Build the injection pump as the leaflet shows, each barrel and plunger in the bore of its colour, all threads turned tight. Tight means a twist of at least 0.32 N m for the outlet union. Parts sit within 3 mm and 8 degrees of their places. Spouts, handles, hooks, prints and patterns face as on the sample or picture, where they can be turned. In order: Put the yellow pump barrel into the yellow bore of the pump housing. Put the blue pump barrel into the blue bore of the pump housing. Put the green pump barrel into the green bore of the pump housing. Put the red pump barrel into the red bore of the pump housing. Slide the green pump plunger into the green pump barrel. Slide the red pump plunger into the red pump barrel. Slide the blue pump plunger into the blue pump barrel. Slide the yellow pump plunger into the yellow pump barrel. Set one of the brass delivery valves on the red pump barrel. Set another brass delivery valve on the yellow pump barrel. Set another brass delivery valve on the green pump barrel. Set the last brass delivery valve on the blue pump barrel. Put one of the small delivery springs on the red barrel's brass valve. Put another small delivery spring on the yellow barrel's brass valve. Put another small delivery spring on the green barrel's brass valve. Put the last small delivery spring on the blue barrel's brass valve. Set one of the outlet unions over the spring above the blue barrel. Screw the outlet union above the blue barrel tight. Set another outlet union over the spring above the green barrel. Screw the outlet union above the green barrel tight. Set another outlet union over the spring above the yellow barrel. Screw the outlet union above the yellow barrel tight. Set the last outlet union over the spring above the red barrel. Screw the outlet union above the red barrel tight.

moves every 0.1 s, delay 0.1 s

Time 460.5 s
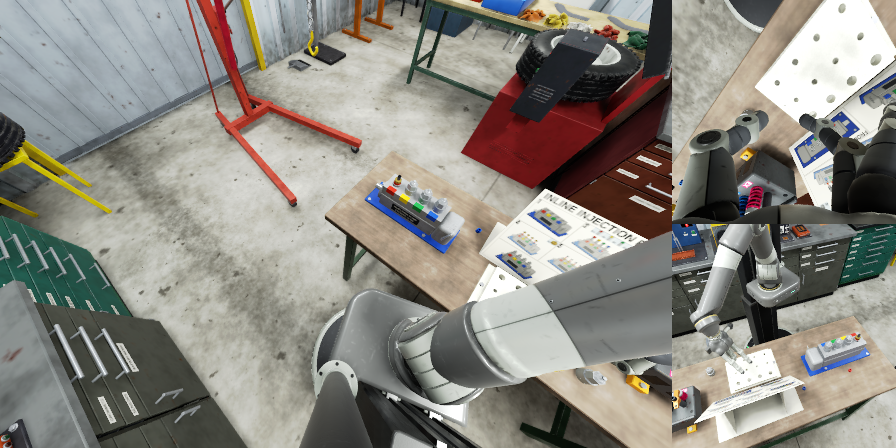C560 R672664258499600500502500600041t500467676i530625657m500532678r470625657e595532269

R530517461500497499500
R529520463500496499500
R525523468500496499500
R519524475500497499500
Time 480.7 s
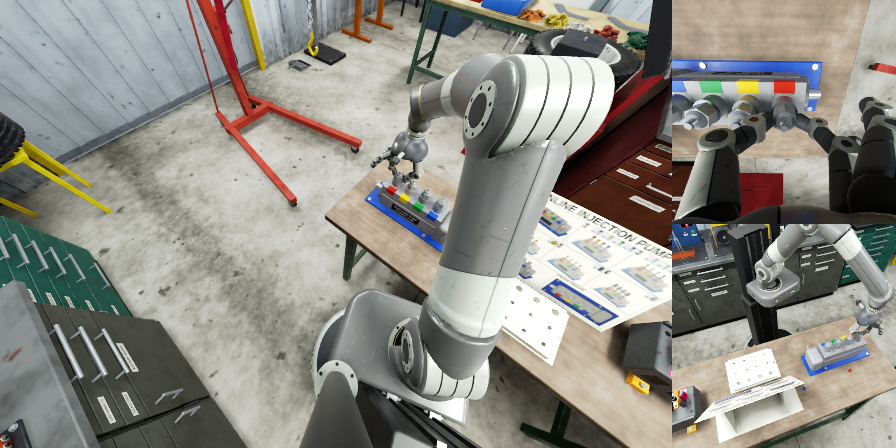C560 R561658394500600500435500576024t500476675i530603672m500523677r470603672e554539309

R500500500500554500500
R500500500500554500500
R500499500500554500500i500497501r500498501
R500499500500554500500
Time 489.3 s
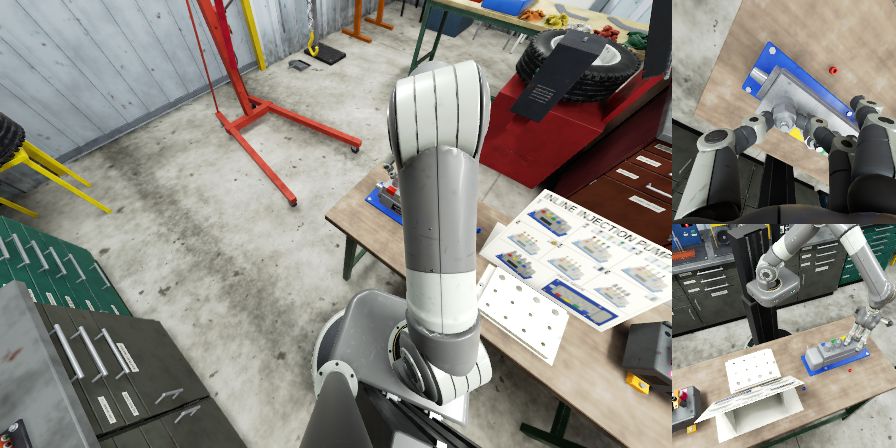C560 R561659394500600500599500488024t500476675i530595676m500523677r470602674e531543312

Rt500498500m500502500
Rt500497499m500503499
Rr500499500
R500499500t500498500i500505497m500502500r500504498
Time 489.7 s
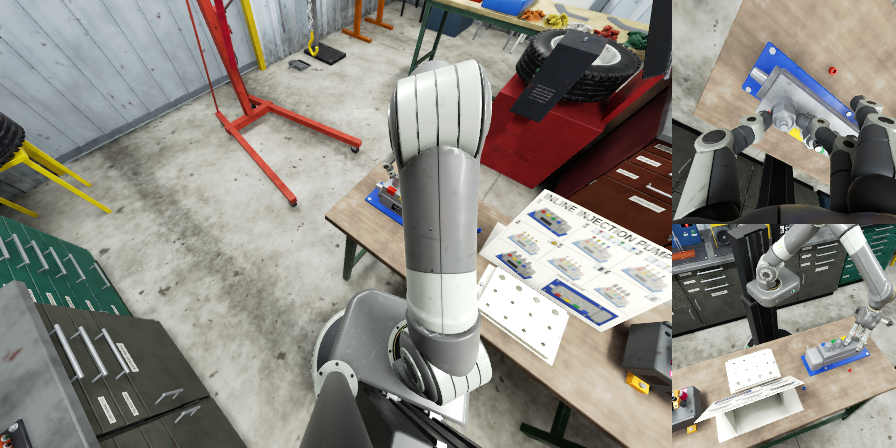C560 R561658394500600500599500488030t500472675i530595676m500526677r470603673e532543312

Rr500503499
Ri500510495r500507496
R500499500t500498500i500515491m500501500r500512492
R500497500i500516490m500501500r500512491
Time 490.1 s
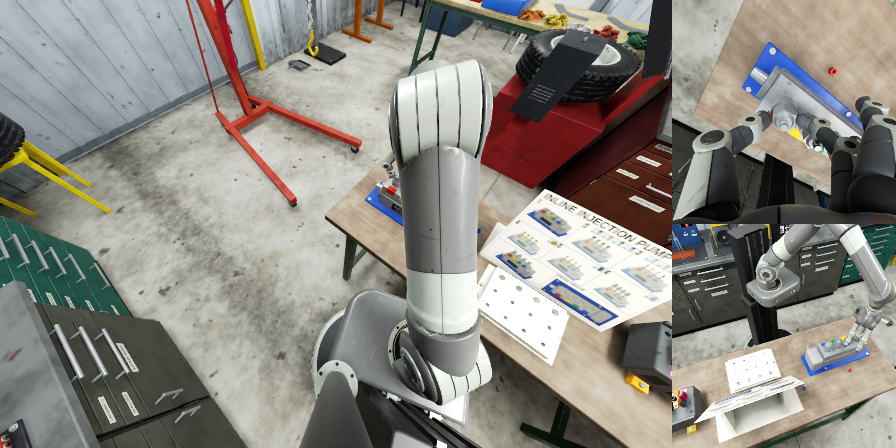C560 R561658394500600500599500489033t500471675i530603673m500527678r470607671e532543312

R500494500t500498500i500516489r500508494
R500493500500498500500i500512491r500505496
R500495500500487500500i500509493m500501500r500505496
R500498500500474500500r500505496
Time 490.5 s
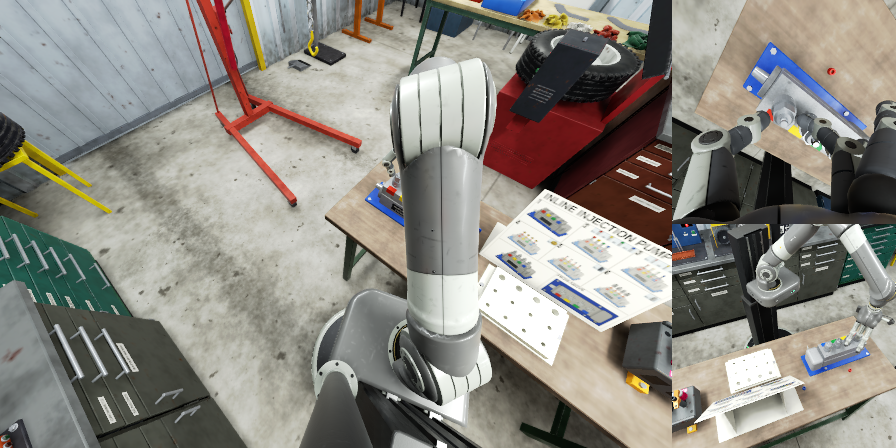C560 R561656394500600500600500493035t500469675i530620661m500528678r470615665e532542311

R501499499500460500500r500505496
R501500499500451500500i500501499r500505496
R501500500500447500500r500505496e514497498
R500500500500446500500r500505495
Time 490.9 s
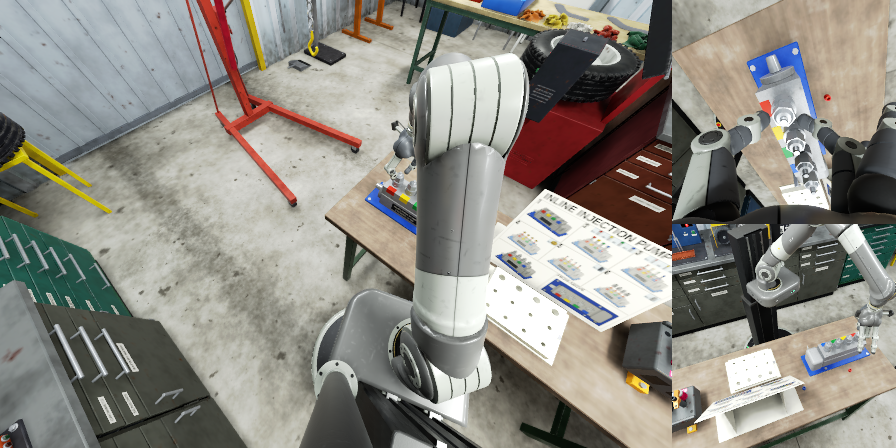C560 R561655394500600500584500554036t500469675i530624657m500529678r470620661e537540310

R500500500500446500500
R500500500500446500500
R500499500499447500500
R500499500499447500500
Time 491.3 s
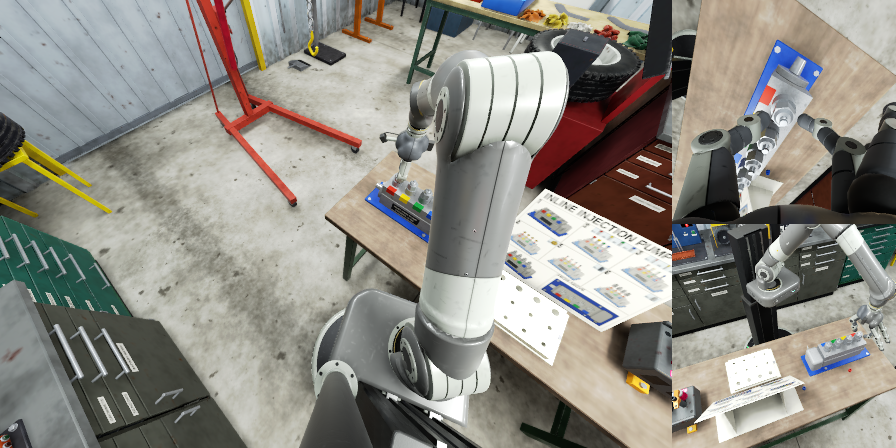C560 R561655394500600500516500599036t500469675i530625657m500529678r470624657e544538309

R500500500500446501500
R501500499500446501500
R501500499500446500500
R500500500500446500500
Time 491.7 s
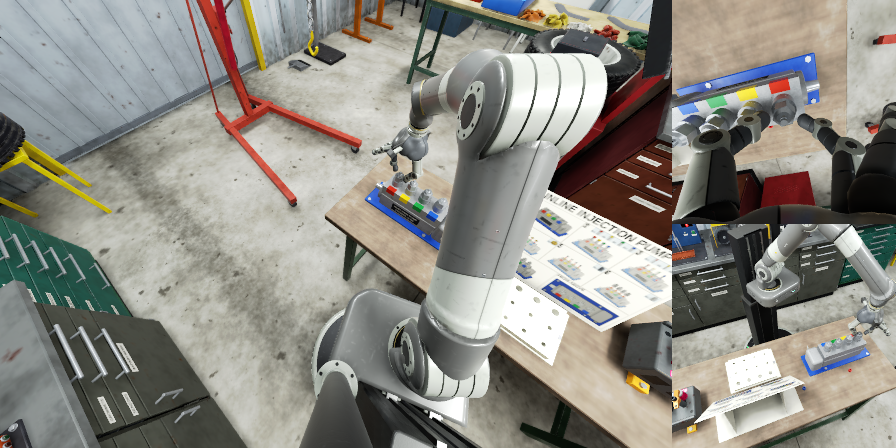C560 R561655394500600500446500584036t500469675i530625657m500529678r470625657e551538308

R500500500500448500500
R500500500500449500500e509500500
R500500500500449500500
R499500500500449500500
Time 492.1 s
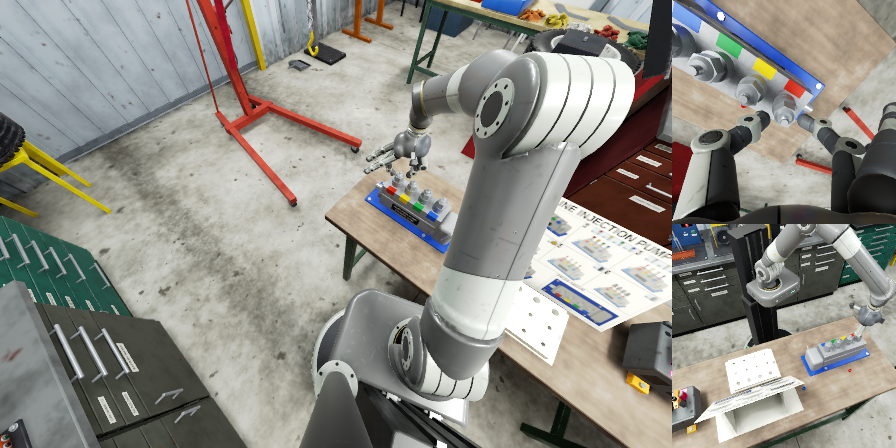C560 R561655394500600500400500509036t500469675i530625657m500529678r470625657e557538308

R501500500500449500500
R501500500500449500500
R500500500500455500500
R500501500500464500500
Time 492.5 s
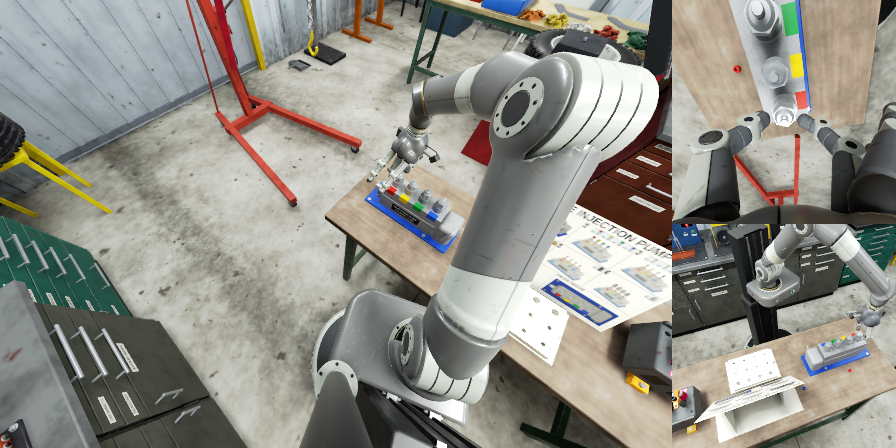C560 R561655394500600500423500436036t500469675i530625657m500529678r470625657e562538308

R500504500500478500500
R500508500500492500500t500501500m500499500
R500508500t500504500m500496500
R500505500
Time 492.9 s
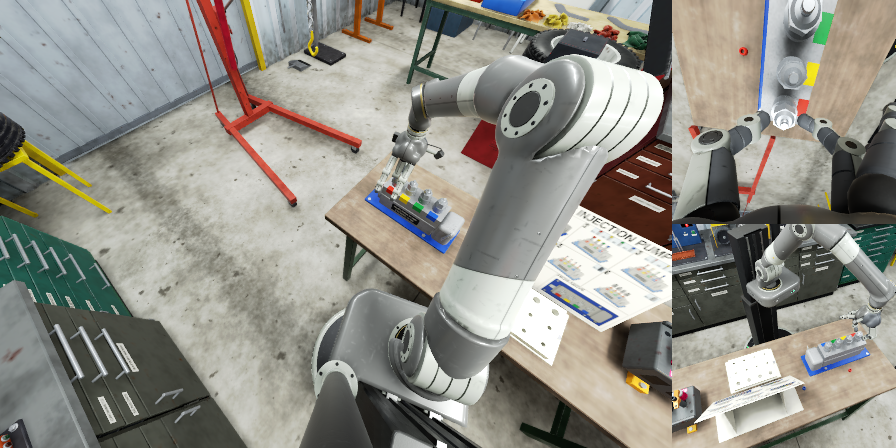C560 R561658394500600500444500417036t500469675i530625657m500529678r470625657e565539308

Rt500504500m500496500
R500501500t500504500m500496500
R500500500500509500500t500504500m500501500
R500500500500522500500t500501500m500498500
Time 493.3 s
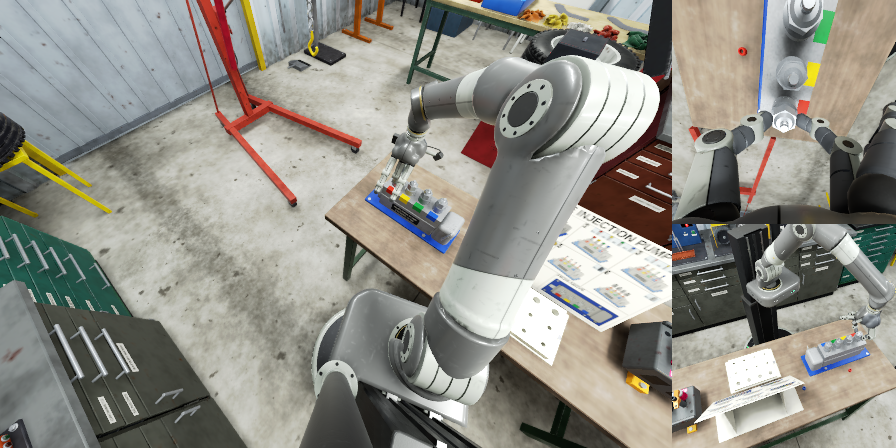C560 R561659394500600500442500419028t500473675i530625657m500525678r470625657e566540309

R500500500500536500500t500511497i500496504m500482494r500496504
R500500500500546500500t500520492i500493506m500466485r500494505
R500500500500551500500t500526488i500493506m500459479r500493506
R500500500500553500500i500492506r500492506e483498501
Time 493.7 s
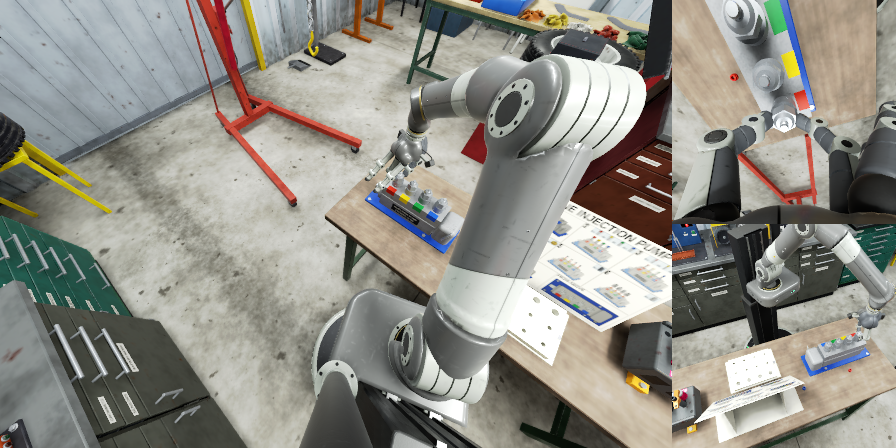C560 R561659394500600500406500465024t500475675i530620661m500523677r470621660e562539309

R500499500500554500500t500527488i500492506m500460479r500492506
R500499500500554500500t500526489i500492506r500492506
R500499500500554500500i500492505r500492505
R500499500500554500500i500492505r500492505
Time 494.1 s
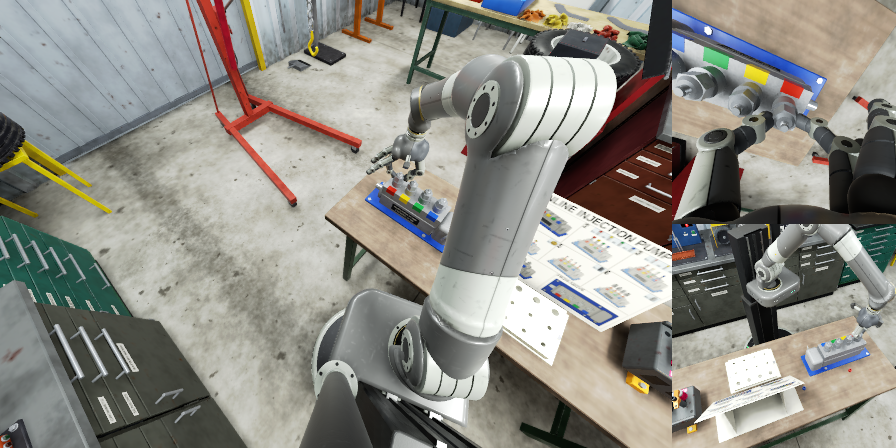C560 R561659394500600500407500536024t500476675i530612667m500523677r470613666e555539310

R500499500500554499500i500492505r500492505
R500499500500554499500i500492505r500492505
R500499500500553500500r500492505
R500499500500554500500i500497502r500493504
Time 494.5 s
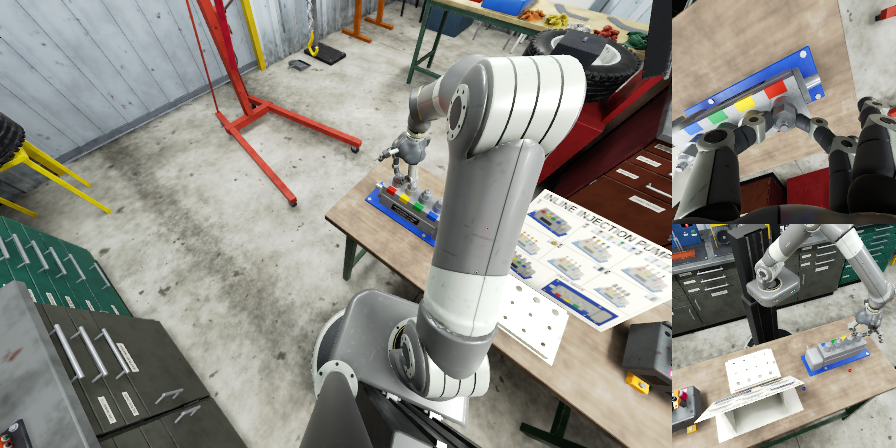C560 R561659394500600500474500597024t500476675i530602674m500523677r470603673e549539310

R500499500500554500500e481503502
R500499500500554500500
R500499500500554500500i500501499m500460480
R500499501500554500500
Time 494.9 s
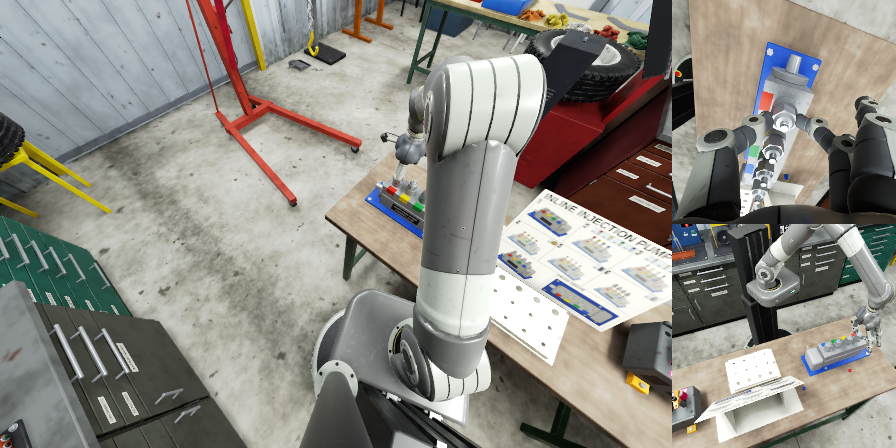C560 R561659394500600500554500584024t500476675i530600675m500523677r470597676e542540311

R500499501500554500500
R500499500500553500500i500498500r500499500
R500499500500547500500
R500499500499538500500i500496502r500499500
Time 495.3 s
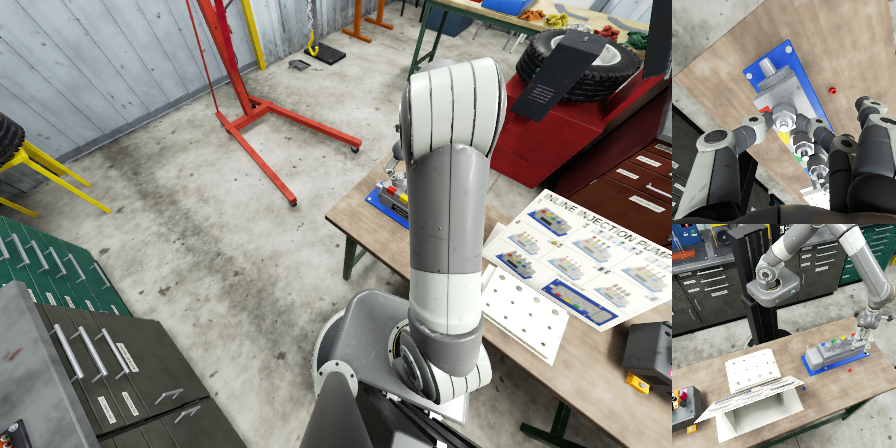C560 R561659394500600500598500518024t500475675i530600674m500523677r470596676e534542312

R500499500500524500500i500496502r500498500
R500499500500509500500
R500498500500502500500
hold
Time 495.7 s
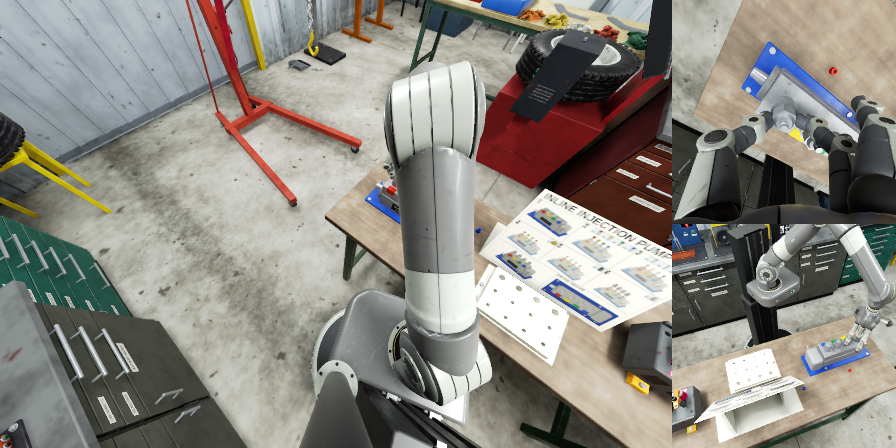C560 R561659394500600500599500488024t500476675i530596676m500523677r470594676e530543312

Rt500525489m500461481
Rt500512496m500480493
Rt500499500m500499500
Rt500498500m500501500
Rt500497500m500502500
Rt500497499m500503499
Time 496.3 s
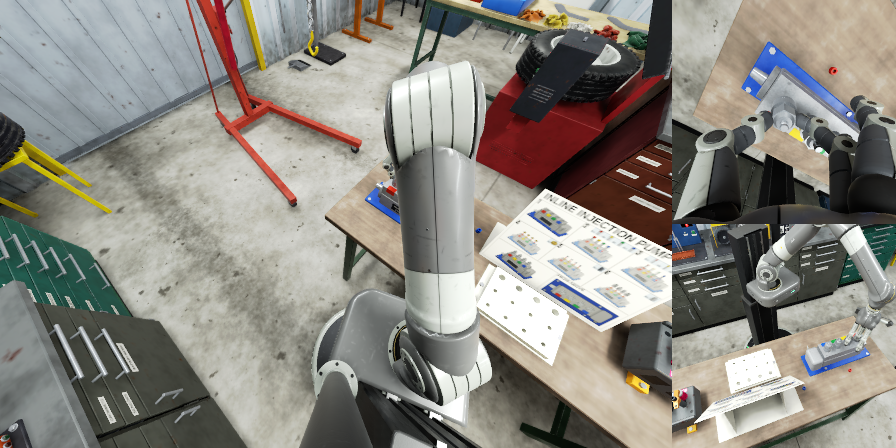C560 R561659394500600500599500488028t500473675i530595676m500525678r470594676e530543312

Rt500498500i500502499r500502499
Rt500499500
Rt500499500i500512494m500501500r500512494
R501499500t500498501i500518489m500501501r500516491
R501497500i500521486m500501501r500521488
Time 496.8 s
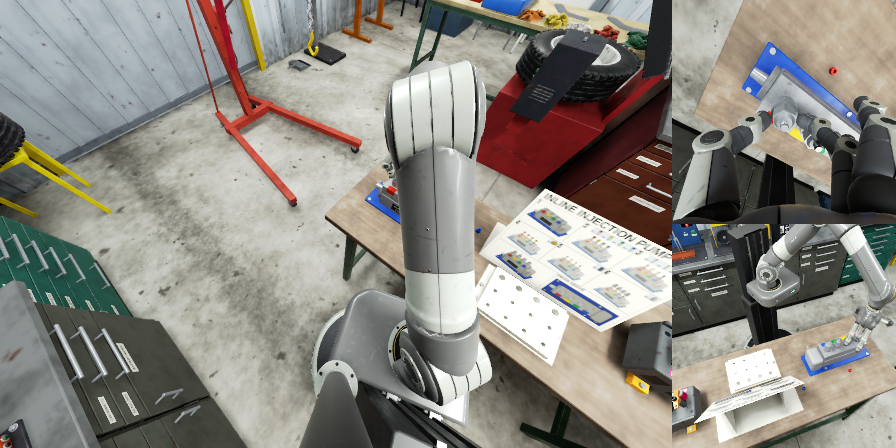C560 R561658394500600500599500488033t500471675i530602673m500527677r470600673e530543312

R500495500i500516489
R500493500t500499500i500511492m500501500r500511492
R500493500500493500500i500507495r500508493
R500497499500482500500i500504497r500507494
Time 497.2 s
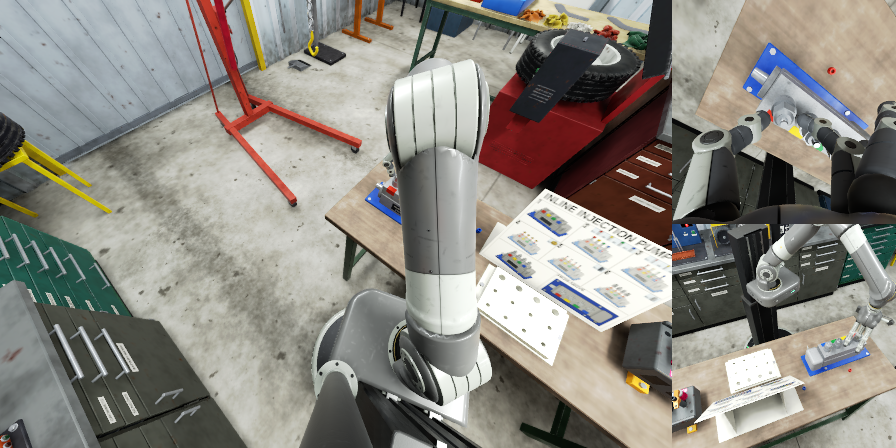C560 R561656394500600500599500490036t500469676i530621660m500529678r470618662e531542311

R500500499500469500500
R500500500500456500500
R501499500500450500500i500501499
R500500500500449500500e513497499
